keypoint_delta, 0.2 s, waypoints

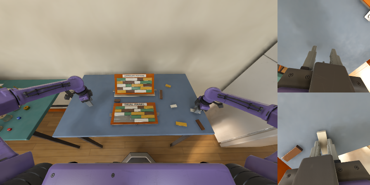R 444 646 337, 0 100 0, 24 0 97, 22. L -364 591 373, 0 100 0, 38 0 -92, 40. Base. Head 0 52. Camera 665, 0 78 62, 100 0 0

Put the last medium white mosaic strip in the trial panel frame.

R498485499501500508497500492 L500500500 B500500500
